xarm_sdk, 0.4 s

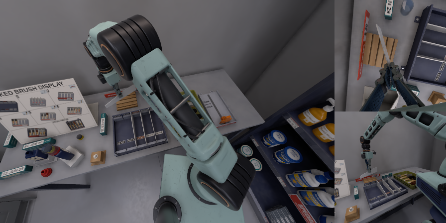R 422 477 139, 0 0 -100, -65 -76 0, 2. Base. Camera -11 143 695, 53 6 -85, 11 -99 0
arm.set_servo_cartesian([422.3, 476.6, 139.5, -179.8, 0.2, -40.4])
arm.set_gripper_position(11)
base.move(0.0, 0.0, 0.0)

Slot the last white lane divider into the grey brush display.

arm.set_servo_cartesian([368.3, 461.4, 143.7, -180.0, 0.1, -23.6])
arm.set_gripper_position(0)
base.move(0.0, 0.1, 0.0)
